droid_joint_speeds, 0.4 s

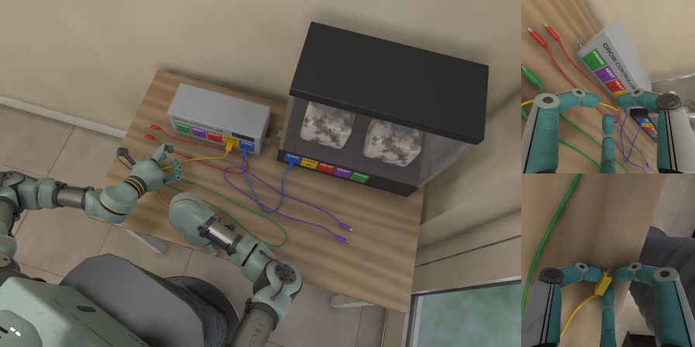R joints 54 3 -88 95 99 -128 -45, 364 32 2, 0 -17 -99, -100 0 0, 22, tips 0 -19 133, 17 9 133, -16 9 132. L joints 22 48 -57 133 13 -94 -77, 491 243 130, 88 8 -47, 46 4 89, 29, tips 0 22 132, 19 -11 133, -19 -11 133. Torso joints 434. Base. Camera 245 -186 1101, 33 17 -93, 54 -84 4

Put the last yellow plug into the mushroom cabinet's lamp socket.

[0.00, 0.00, 0.00, 0.00, 0.00, 0.00, 0.00, 0.90, 0.000, -0.004, -0.002, -0.008, -0.006, 0.000, -0.002, 0.002, 0.001, 0.00, 0.00, 0.00, 0.00, 0.00, 0.00, 0.00, 0.87, 0.000, 0.003, -0.003, -0.002, 0.001, -0.002, 0.002, 0.001, -0.002, 0.000, 0.000, 0.000, 0.000]
